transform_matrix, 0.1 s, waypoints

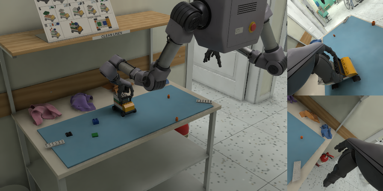R 330 -311 238, 0 0 -100, 100 0 0, 96, tips 15 -12 123, 26 105 124, 5 106 125, -16 106 122, -40 102 103. L 487 239 108, 0 1 -100, -10 100 1, 38, tips 14 -11 124, 24 -82 126, 5 -45 63, -12 -43 56, -28 -40 51. Base. Camera -889 1138 935, 72 -54 -44, -61 -80 -1
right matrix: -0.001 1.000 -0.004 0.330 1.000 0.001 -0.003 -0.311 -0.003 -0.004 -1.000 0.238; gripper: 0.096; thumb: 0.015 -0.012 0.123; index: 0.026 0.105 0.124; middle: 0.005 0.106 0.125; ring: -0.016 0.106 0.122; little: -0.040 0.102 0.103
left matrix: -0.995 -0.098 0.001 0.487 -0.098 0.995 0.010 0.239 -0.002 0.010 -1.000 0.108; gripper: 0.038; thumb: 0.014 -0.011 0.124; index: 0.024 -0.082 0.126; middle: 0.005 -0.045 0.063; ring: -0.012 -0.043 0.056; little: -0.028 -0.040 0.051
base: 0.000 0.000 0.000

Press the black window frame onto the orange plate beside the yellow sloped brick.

right matrix: -0.001 1.000 -0.004 0.330 1.000 0.001 -0.003 -0.310 -0.003 -0.004 -1.000 0.237
left matrix: -0.995 -0.098 0.001 0.487 -0.098 0.995 0.010 0.239 -0.002 0.010 -1.000 0.106; gripper: 0.023; thumb: 0.020 -0.039 0.119; index: 0.022 -0.054 0.120; little: -0.027 -0.040 0.051
base: 0.000 -0.001 0.000
